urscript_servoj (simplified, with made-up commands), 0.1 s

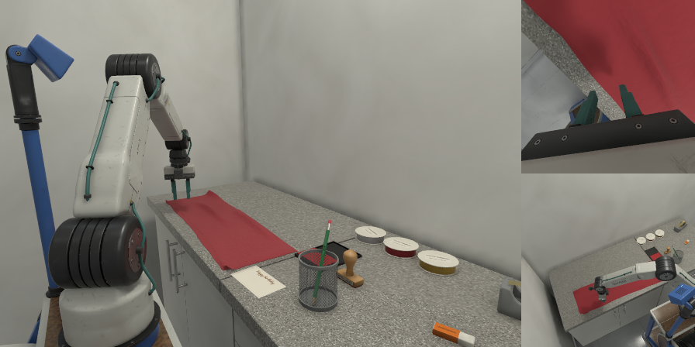R joints -62 33 88 0 59 -5, 548 548 72, 0 -1 -100, 92 -40 0, 40. Camera 222 -655 402, 49 85 -20, 86 -50 -3
servoj([-1.0745, 0.5808, 1.5442, -0.0026, 1.0215, -0.0805])
rq_move(162)

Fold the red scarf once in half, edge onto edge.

servoj([-1.1138, 0.6835, 1.3671, -0.0085, 1.0901, 0.0834])
